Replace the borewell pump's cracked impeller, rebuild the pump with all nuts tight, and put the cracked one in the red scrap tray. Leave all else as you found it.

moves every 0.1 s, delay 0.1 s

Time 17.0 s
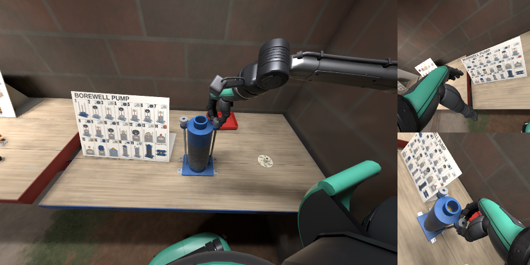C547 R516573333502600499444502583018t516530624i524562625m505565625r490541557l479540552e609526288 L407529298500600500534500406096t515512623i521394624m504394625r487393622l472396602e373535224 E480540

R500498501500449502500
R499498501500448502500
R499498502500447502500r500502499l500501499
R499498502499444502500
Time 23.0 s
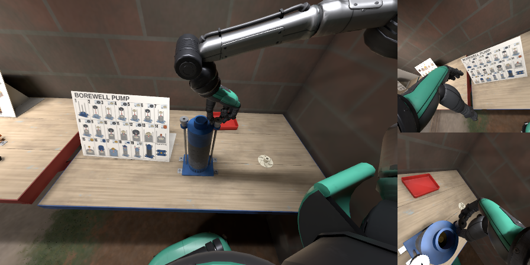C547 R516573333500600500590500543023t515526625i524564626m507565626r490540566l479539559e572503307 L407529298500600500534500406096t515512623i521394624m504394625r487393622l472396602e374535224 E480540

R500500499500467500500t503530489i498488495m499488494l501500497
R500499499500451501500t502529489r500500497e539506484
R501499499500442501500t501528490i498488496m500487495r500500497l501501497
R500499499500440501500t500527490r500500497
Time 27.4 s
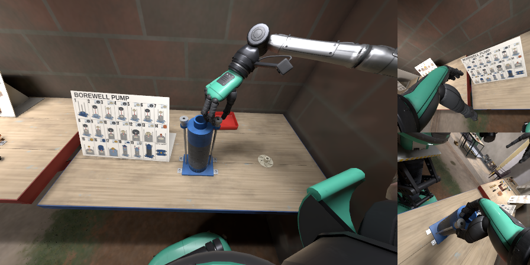C547 R516572333501600499409500460029t515524625i524569625m506569625r490541564l478540556e600523297 L407529298500600500534500406096t515512623i521394624m504394625r487393622l472396602e374535225 E480540

R499500499501556500500r500500502l501499503
R499500499500554500500
R499500499500552499500
R499500500501551499500
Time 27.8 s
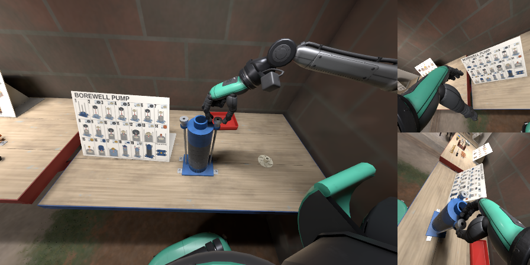C547 R516572333500600499407501538029t515524625i523569625m506569625r490540566l479539559e611530285 L407529298500600500534499406096t515512623i521394624m504394625r487393622l472396602e374535224 E480540

R500500500501551499500
R501500500501552499500
R501500501501555498500
R501500502501558498500
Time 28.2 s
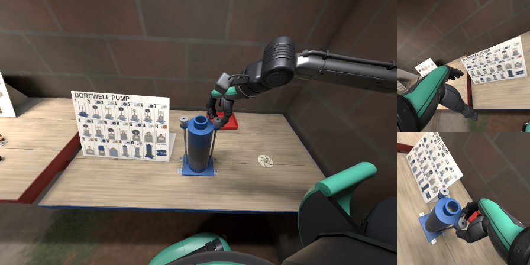C547 R516572333499600499466501594029t515524625i523569625m506569625r490540566l479539559e608526289 L407529298500600500534500406096t515512623i521394624m504394625r487393622l472396602e374535225 E480540

R500500501501559498500
R500500501500560498500e446460535
R501500501500559497500
R501500501500559497500e444474525
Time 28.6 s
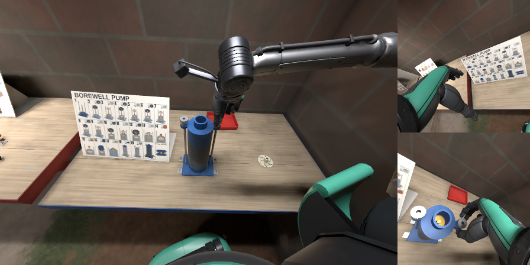C547 R516572333498600499548501588029t515524625i523569625m506569625r490540566l479539559e589511302 L407529298500600500534500406096t515512623i521394624m504394625r487393622l472396602e374535225 E480540

R501501500500559497500e447476517
R501500500500550497500e456478509
R500499499500529498500
R500498499
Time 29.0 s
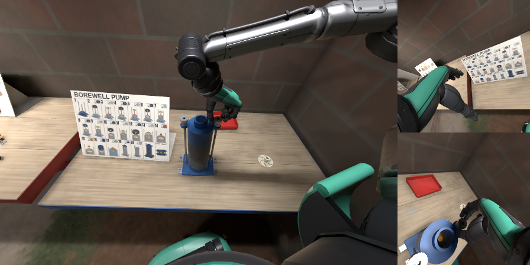C547 R516572333500600501592500539029t515524625i523569625m506569625r490540566l479539559e573504307 L407529298500600500534500406096t515512623i521394624m504394625r487393622l472396602e374535224 E480540

hold
hold
hold
Rt500502500i500499500m501498500
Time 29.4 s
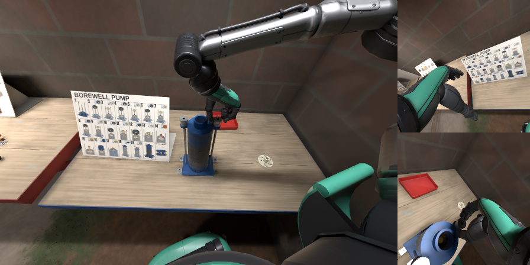C547 R516572333500600500592500538029t515524625i523569625m506569625r490540566l479539559e572504307 L407529298500600500534500406096t515512623i521394624m504394625r487393622l472396602e374535225 E480540

R500500500500498500500t500506500i500496500m501495500
R500500500500497500500m500495500
R501500500500496500500t500501500i500496500m500495500
R501500500499492500500i500496500m500500499
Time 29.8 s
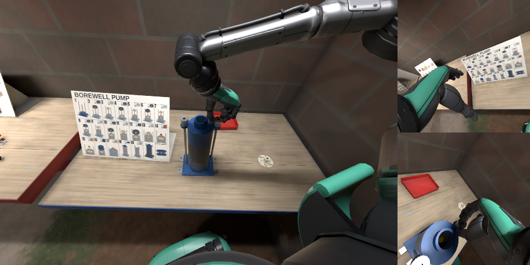C547 R516572333500600500591500541023t515527625i523565625m506565626r490540566l479539559e573504307 L407529298500600500534500406096t515512623i521394624m504394625r487393622l472396602e374535225 E480540

R500500500499484500500t500500499i500495500m500500499
R500500500500467500500t500514497i500497499m500495498r500500499l500501499e522499490
R500500499500450501500t501524493i499493497m499489497r500500497l500500498
R500499498500442501500t501524492i499493497m499489496l501500497
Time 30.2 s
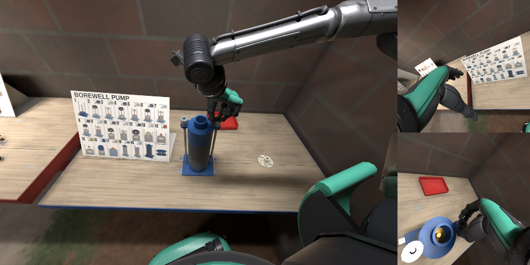C547 R516573333500600499564501576020t516528624i524563625m506564625r490540565l479539558e582505303 L407529298501600500534499406096t515512623i521394624m504394625r487393622l472396602e374535224 E480540

R500499499500441501500t501525491i498491497m499488495r500500497l501501497e555526475
R500500499500440502500t501526490i498488496m500486494r500500497
R499499499500440502500t501527490i498487496m500485494r500500497l500500498
R499499499501442502500t500527490r500500497l500500498
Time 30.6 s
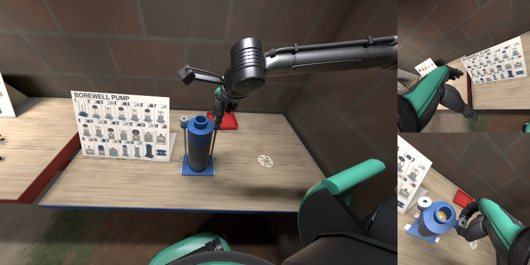C547 R516573333501600499495501600019t517530624i523564625m506564625r490540562l479540555e599514295 L407529298500600500534500406096t515512623i521394624m504394625r487393622l472396602e374535224 E480540

R499499499501444502500l500500498
R499498499500446502500r500501497l500501498
R499498500500447501500
R499498500500448501500
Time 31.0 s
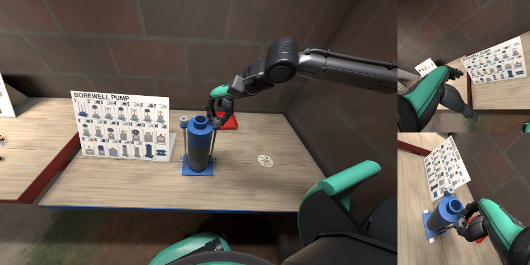C547 R516573333501600499426501567019t515529624i523563625m506564625r490541558l478540553e611529284 L407529298500600500534500406096t515512623i521394624m504394625r487393622l472396602e373535224 E480540

R499498500500448501500i498489496r500501498l500501498
R499498500500447501500
R499498500500444501500
R499498500500442501500r499501499
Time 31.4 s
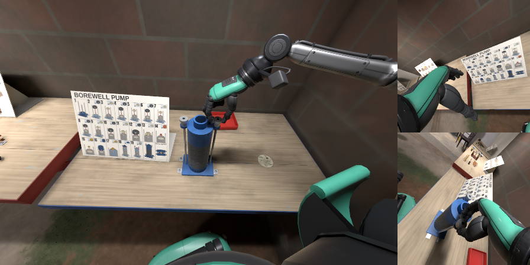C547 R516573333501600500400501498019t516529625i523563625m506563625r490542556l478541551e609529288 L407529298500600500534500406096t515512623i521394624m504394625r487393622l472396602e373535224 E480540

R499498500500440501500
R499498500499440501500e459487535
R499498500499440500500
R499498500500440500500
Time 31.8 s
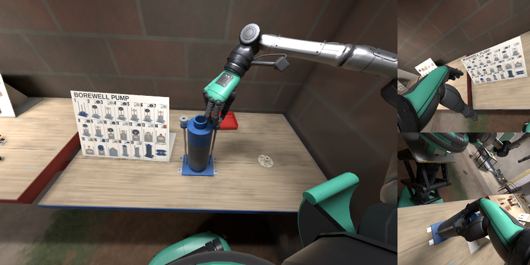C547 R516573333500600500435500424019t517529625i523563625m506563625r489543556l478542551e596524301 L407529298500600500534500406096t515512623i521394624m504394625r487393622l472396602e373535224 E480540

R499498500500439500500e454489524
R499498500500439499500
R500498500501440499500t498527489r500501500e462490514
R500498500501440499500e466483508
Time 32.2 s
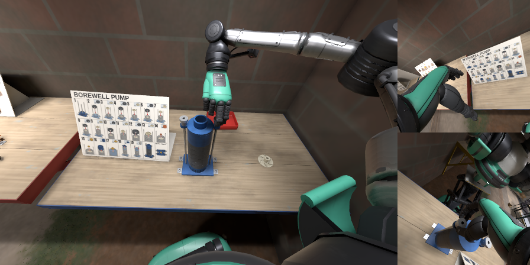C547 R516573333499600499515500401019t517530624i523564625m506563625r489543556l478542551e579520311 L407529298500600500534500406096t515512623i521394624m504394625r487393622l472396602e374535225 E480540

R500498500501440499500e471473501
R500498500501447498500e479476498
R500498500500468498500
hold
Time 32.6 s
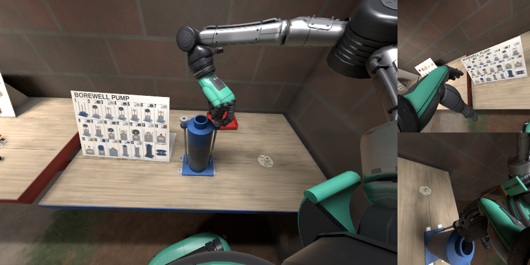C547 R516573333499600499580500440019t516530624i523564625m506564626r490543556l478542551e568513313 L407529298500600500534500406096t515512623i521394624m504394625r487393622l472396602e374535225 E480540

R501498500501498499500
hold
R500498499
Rt499518495i499492498m500490496
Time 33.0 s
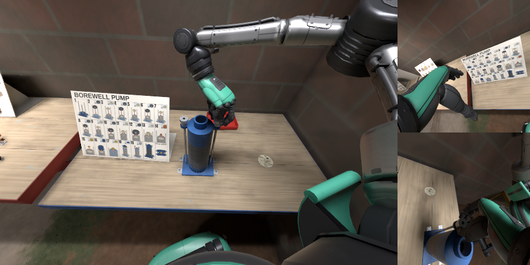C547 R516573333500600499582500443019t515530624i523563625m506564626r490543556l478542551e567512313 L407529298500600500534500406096t515512623i521394624m504394625r487393622l472396602e374535224 E480540

Rt500504499i500498499m500497499
R500497499500505500500t500499500i500501500m500501500e498496499
R499497499500515500500t500499500i500502500m500501500
R499497499500528499500t500499500i500502500m500502500
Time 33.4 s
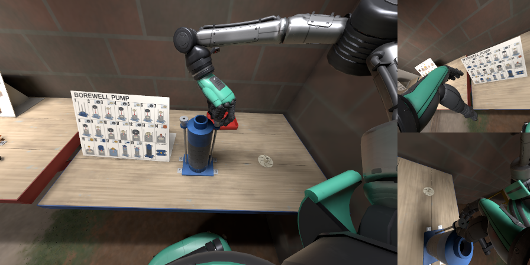C547 R516572333500600500577500436023t516527625i524566625m506566626r490543556l478542551e567511312 L407529298500600500534500406096t515512623i521394624m504394625r487393622l472396602e374535225 E480540

R500499500500543499500t500498500i500502500m500502500e511503498
R501500500500553500500t500497500i499503500m500504500
R501500500500558500500e528505492
R501500499500559500500i500501500r500499501l500499501
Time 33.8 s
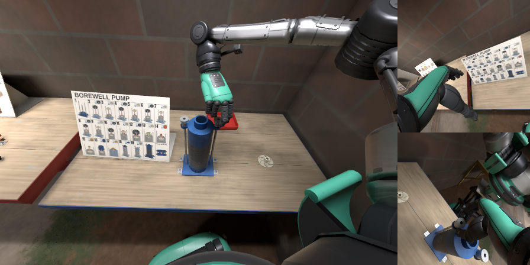C547 R516572333500600500528500404028t516525625i523569625m506569626r490543556l478542551e571513312 L407529298500600500534500406096t515512623i521394624m504394625r487393622l472396602e374535224 E480540

R500499499500559500500r500500503
R500499499500558500500r500499504l500499504e547520481
R500499499500558500500m500500499r501497505
R501500499500559500500r500498506l501499506
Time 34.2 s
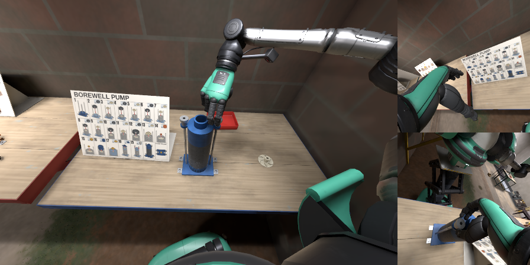C547 R516571333501600500447500415030t515524625i523569625m506570626r490542559l478540553e587517306 L407529298500600500534500406096t515512623i521394624m504394625r487393622l472396602e374535225 E480540

R500500499500559500500l501499504
R500500499501558500500r500500502l501499503e538515465
R499499499501556500500r500500502
R499500499501554500500r500500501l500500501
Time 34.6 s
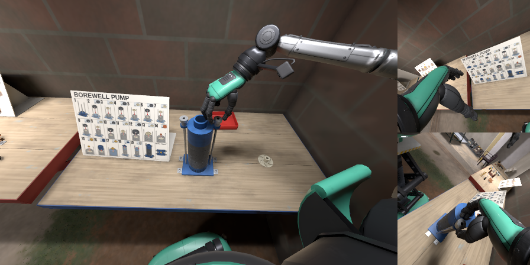C547 R516572333501600500401501483030t515524625i523569625m506569625r490540565l479539558e604524293 L407529298500600500534500406096t515512623i521394624m504394625r487393622l472396602e374535225 E480540

R499500499500553500500r500500501l500500501
R499500500501552500500
R499500500501551500500
R500500500501551499500
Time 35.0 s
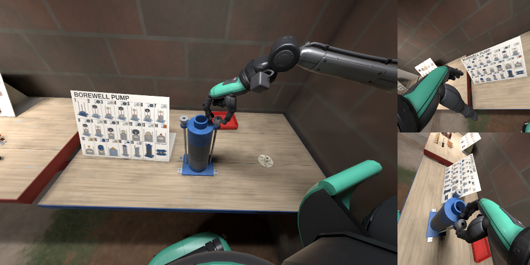C547 R516572333500600499417501555030t515524625i523568625m506570625r490540566l478539559e612530284 L407529298500600500534499406096t515512623i521394624m504394625r487393622l472396602e374535225 E480540

R500500500501552498500
R500500501501554498500
R501500501501556499500
R501500501500558499500
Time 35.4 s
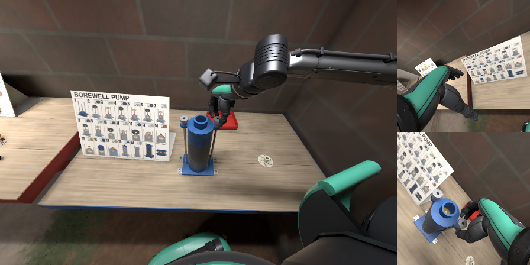C547 R516572333500600499477501597030t515524625i523569625m506570625r490540566l478539559e608524289 L407529298500600500534500406096t515512623i521394624m504394625r487393622l472396602e374535225 E480540

R501500501500559498500e447464535
R500500501500559497500e442467531
R500500501500559497500e444474525
R501501500500559497500e447477517
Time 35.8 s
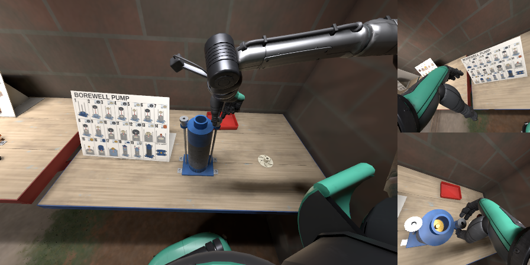C547 R516572333499600500566501575030t515524625i523569625m506570625r490540566l478539559e583508305 L407529298500600500534500406096t515512623i521394624m504394625r487393622l472396602e374535225 E480540

R501500499500550498500e457478508
R500500499500528498500
R500499499499510499500
hold
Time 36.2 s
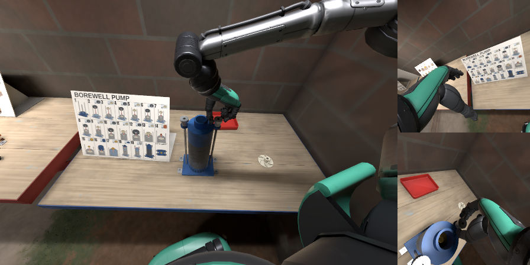C547 R516572333500600500592500538030t515524625i523569625m506570625r490540566l478539559e573503307 L407529298500600500534500406096t515512623i521394624m504394625r487393622l472396602e374535225 E480540

hold
R500500500500498500500t500505500i500496500m500496500
R500500500500497500500t500506500
R500500500500497500500t499506500i500495500m500496500
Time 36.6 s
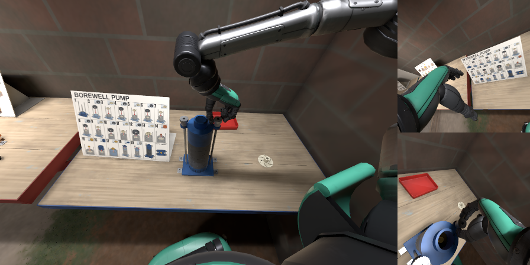C547 R516572333500600500592500539026t516526625i523567625m506568625r490540566l478539559e572503307 L407529298500600500534500406096t515512623i521394624m504394625r487393622l472396602e374535225 E480540

R501500500500497500500t499500499i500495500m500496500
R501500500500492500500t500500499i501500500m500496500
R500500500500484500500t500508498i500497499m500499499
R500500500500466500500t501520495i499493498m500495498r500500498l501501498e522501491
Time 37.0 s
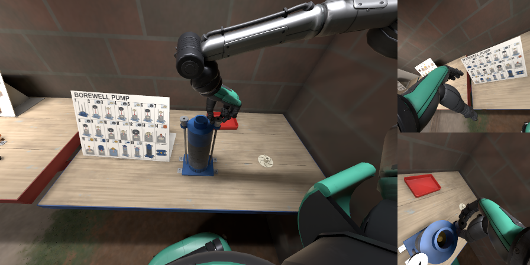C547 R516572333500600499586500551022t516527624i524564625m506564625r490540566l478539559e575503306 L407529298500600500534500406096t515512623i521394624m504394625r487393622l472396602e374535224 E480540

R500500499500450501500t502523493i498491497m500493497r500500497
R500500499500442501500t502523493i498490497m500492497r500500497l501500497e551516479
R500500500500441501500t502524492i498489496m500490496r500500497l500500498
R499500499500440501500t502526490i498487495m500489495r500500497l500500498
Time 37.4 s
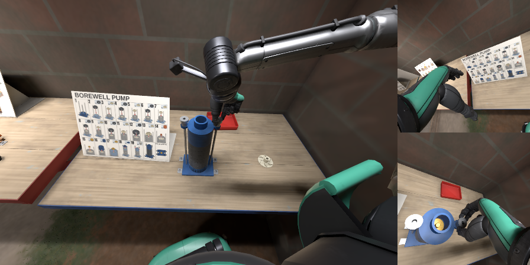C547 R516572333500600499537500593019t516530624i524564625m506565625r490540563l479539556e587506301 L407529298500600500534500406096t515512623i521394624m504394625r487393622l472396602e374535225 E480540

R499499499500441501500t502528489i498486495m500488495r500500497l500500498
R499499499500443502500r500500497l501501498
R499499500500444502500t503527490l500501498
R499499500500446502500r500501497l500501498
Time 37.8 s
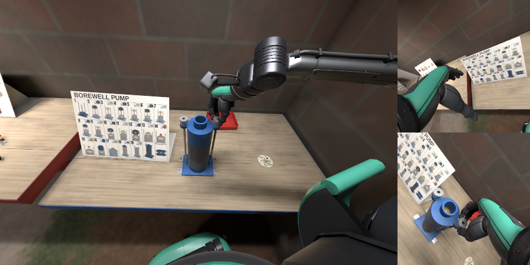C547 R516572333501600499456501590019t514530624i524563625m506565625r490540559l479540554e607523289 L407529298500600500534500406096t515512623i521394624m504394625r487393622l472396602e373535224 E480540

R498498500501447501500
R498498500501448501500
R498498500500448501500t504528489i498488496r500501499l500501499
R499498500500447501500
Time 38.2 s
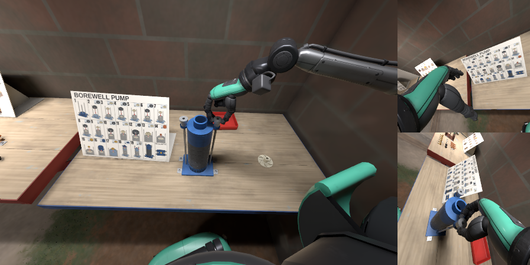C547 R516573333501600500407501536019t515529624i524563625m506564625r490541557l479541552e612530284 L407529298500600500534500406096t515512623i521394624m504394625r487393622l472396602e373535224 E480540

R498498500500444501500
R498498500499441501500r499501499
R498498499499440501500
R498498499499440500500e457485536
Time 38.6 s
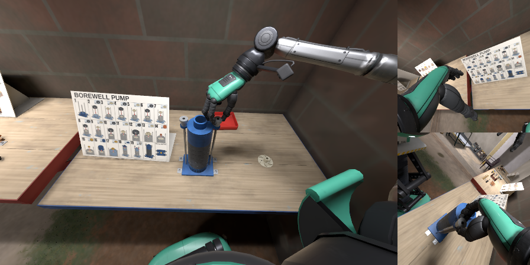C547 R516573333500600500409500458019t516530624i524563625m506564624r490542556l478542551e604526294 L407529298500600500534500406096t515512623i521394624m504394625r487393622l472396602e373535224 E480540

R499498499500439500500
R499497499500439500500
R499498499500439500500e454489524
R499498499500440499500
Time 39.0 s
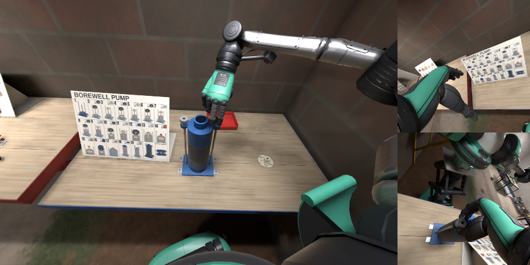C547 R516573333499600500473500404019t517530624i524564625m506564625r490542556l478542551e587522307 L407529298500600500534500406096t515512623i521394624m504394625r487393622l472396602e374535224 E480540

R500498499500440498500e460488514
R500498499500439498500t500527490i498485495r500501500e466484508
R500498499500439499500e470476502
R500498499500447499500e478476498
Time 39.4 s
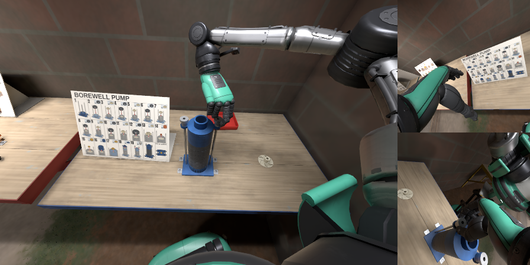C547 R516573333499600500555500417018t517530624i525564625m506564625r490543556l478542551e572517313 L407529298500600500534500406096t515512623i521394624m504394625r487393622l472396602e374535224 E480540

R501498500501468498500
R501498500
hold
R501498500500500499500
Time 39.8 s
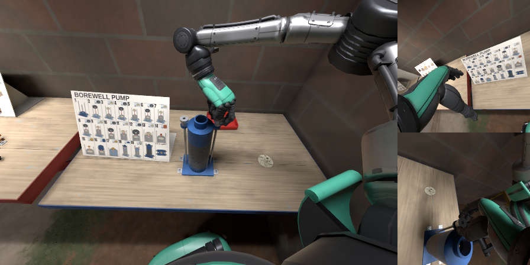C547 R516572333500600500583500444018t516530624i525563625m506564625r490543556l478542551e567511312 L407529298500600500534500406096t515512623i521394624m504394625r487393622l472396602e374535225 E480540

hold
Rt501518494i498491497m500492497
R500498499500501499500t501504499i499498499m500498499
R500498499500505500500t500499500i500501500m500501500
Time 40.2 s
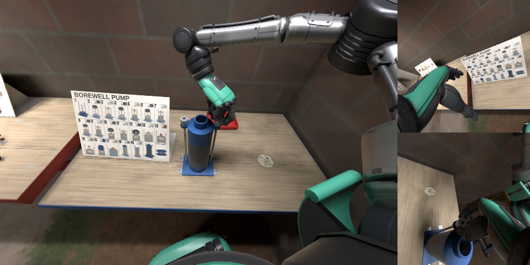C547 R516572333500600500582500443019t515530624i525563625m506565625r490543556l478542551e567511312 L407529298500600500534500406096t515512623i521394624m504394625r487393622l472396602e374535224 E480540

R500497499500515500500t500499500i500501500m500501500
R501497499500528500500t500499500i500502500m500502500e504500499
R500499499500542499500t500498500i500502500m500502500
R500500500500553499500t501497500i500504500m500503500e519505496
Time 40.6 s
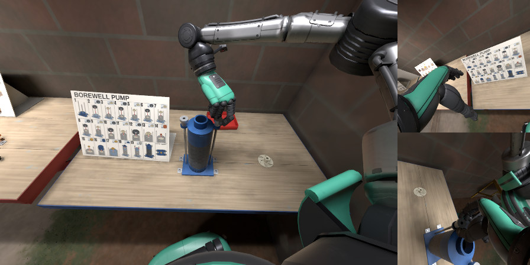C547 R516571333500600500563500422025t515526625i525566625m506567625r490543556l478542551e568511312 L407529298500600500534500406096t515512623i521394624m504394625r487393622l472396602e374535225 E480540

R501499500500558500500i500503500m500501500
R501499500500559500500t500498500r500499502l500499501e535505488
R500500499500559500500r500500504l500500503e542513485
R500499499500559500500i499500500m500501500r500498505l500499504e547520481
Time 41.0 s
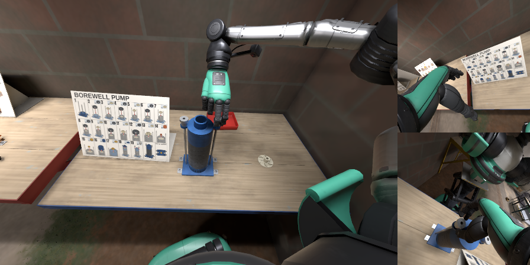C547 R516572333501600500475500403030t515524625i525569625m506568625r490542558l478541553e582515308 L407529298500600500534500406096t515512623i521394624m504394625r487393622l472396602e374535224 E480540

R500500499500559500500r500499503
R500500499501559500500t500501500r500500502l501497504
R500499499501559500500r500500502l501498503
R500499498501558500500l501499503
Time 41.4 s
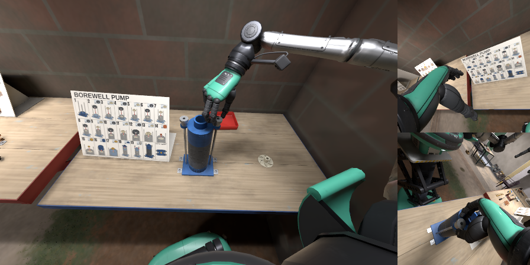C547 R516572333501600500416501445030t515524625i524569625m506569625r490542562l478539557e597521300 L407529298500600500534499406096t515512623i521394624m504394625r487393622l472396602e374535224 E480540

R499500498500557500500r500500502e531514467
R499500499501556501500r500500502
R498499500501554500500l500500501
R499500499501552500500
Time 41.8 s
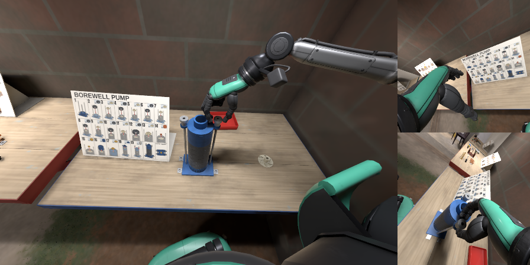C547 R516572333501600499405501532030t515524625i524569625m506569625r490541565l479539559e611528285 L407529298500600500534500406096t515512623i521394624m504394625r487393622l472396602e374535225 E480540

R499500500501551500500r500499501
R500500500501551499500
R500500500501552498500r500499501e488486517
R500500501501554498500
